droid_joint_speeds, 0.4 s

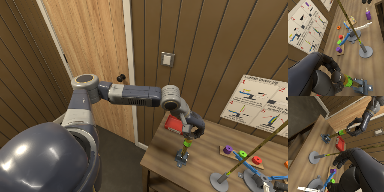R joints 48 36 -26 114 67 -115 -70, 422 -235 243, 39 -3 -92, 8 100 0, 43, tips 15 18 124, 23 76 125, 6 76 125, -10 40 66, -22 39 60. L joints 47 88 -91 106 79 -54 15, 475 80 220, -1 0 -100, -68 74 0, 24, tips 15 -28 124, 23 -67 125, 5 -67 125, -10 -43 56, -22 -42 51. Torso joints 679. Base. Camera 102 51 692, 62 47 -63, 60 -80 0

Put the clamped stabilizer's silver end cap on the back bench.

[0.00, 0.00, 0.00, 0.00, 0.00, 0.00, 0.00, 0.55, 0.000, 0.000, 0.000, 0.000, 0.000, 0.000, 0.000, 0.000, 0.000, 0.000, 0.000, 0.000, 0.000, 0.000, 0.000, -0.39, 0.04, -0.03, 0.26, -1.01, -0.89, 2.29, 0.91, 0.000, 0.000, 0.000, 0.000, 0.000, 0.000, 0.000, 0.000, 0.000, 0.000, 0.000, 0.000, 0.000, 0.000, 0.000, 0.000, 0.000, 0.000, 0.000]
